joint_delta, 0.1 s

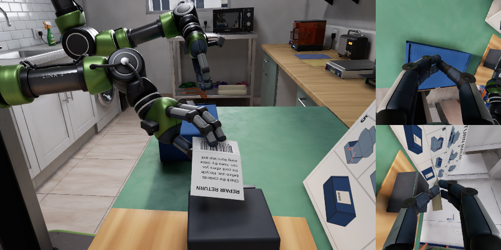R joints -22 4 88 -36 -67 59, 647 -171 148, 86 -49 -12, 10 -6 99, 0, tips 0 -4 144, 12 7 146, -12 7 146. L joints 13 9 97 60 -87 99, 584 191 153, 27 -30 -91, 26 -89 37, 0, tips 0 4 145, 12 -4 147, -12 -5 146. Torso joints 699. Base. Camera 700 -577 351, -21 90 -38, 98 21 -5

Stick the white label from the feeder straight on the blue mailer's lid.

R496483527520508459500t500522487i500480490m500479489 L498501499499502501500t500498499i500502499m500501499 B500500500
